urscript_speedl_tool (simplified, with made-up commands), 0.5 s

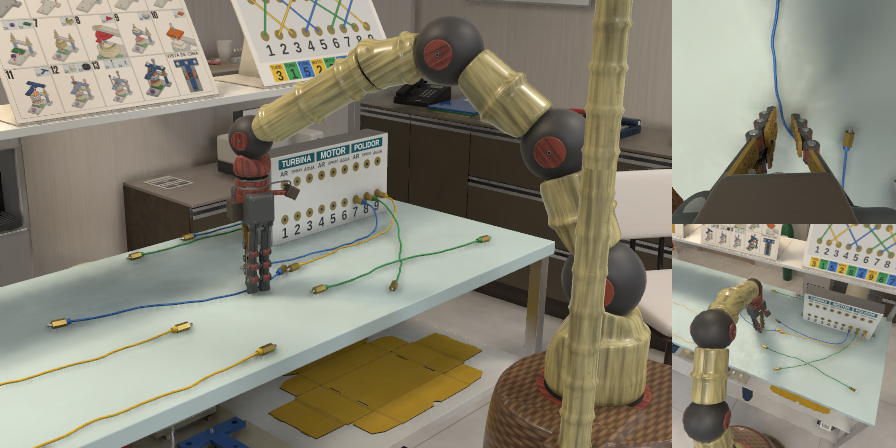R -155 625 1609, 0 100 0, -49 0 87, 23. Base. Camera 1467, 0 30 95, 100 0 0

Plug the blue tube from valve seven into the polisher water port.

speedl(in_tool([-0.007, 0.013, -0.029, 0.00, 0.01, 0.00]), a=5)
rq_move(171)
set_base([0.000, 0.000, 0.000])
